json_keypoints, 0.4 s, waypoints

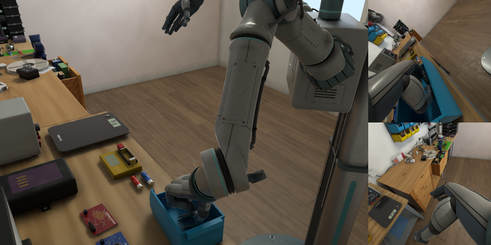R 534 -82 1162, 19 66 -73, 76 -57 -32, 93, tips 15 -10 122, 21 103 119, 4 105 123, -13 105 119, -28 101 98. L 356 543 901, 5 4 -100, -65 76 -1, 0, tips 17 -39 104, 20 -54 103, 7 -34 77, -8 -30 70, -17 -30 62. Camera 268 1044 1407, 18 -86 -48, -98 -20 0
{"right": {"points": [511.4, -161.2, 1249.0, 491.0, -50.0, 1179.6, 577.2, -114.0, 1144.0], "thumb": [14.8, -9.7, 122.0], "index": [21.3, 103.4, 119.1], "middle": [3.9, 105.1, 122.9], "ring": [-12.6, 105.4, 119.5], "little": [-28.4, 101.5, 98.4]}, "left": {"points": [349.7, 538.9, 1021.2, 349.4, 550.8, 901.4, 362.4, 535.6, 901.5], "thumb": [17.3, -39.2, 103.8], "index": [19.5, -53.7, 103.2], "middle": [7.0, -33.6, 77.4], "ring": [-7.8, -29.6, 69.5], "little": [-17.1, -30.5, 62.2]}}

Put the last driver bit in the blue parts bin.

{"right": {"points": [511.6, -161.8, 1248.8, 491.2, -50.5, 1179.5, 577.4, -114.5, 1143.8]}, "left": {"points": [350.0, 538.0, 1006.7, 349.8, 550.2, 886.9, 362.8, 535.0, 887.0], "thumb": [17.5, -42.1, 101.9], "index": [20.1, -50.9, 101.4], "middle": [6.6, -33.8, 77.3], "ring": [-8.0, -29.5, 68.0], "little": [-16.6, -30.8, 62.6]}}
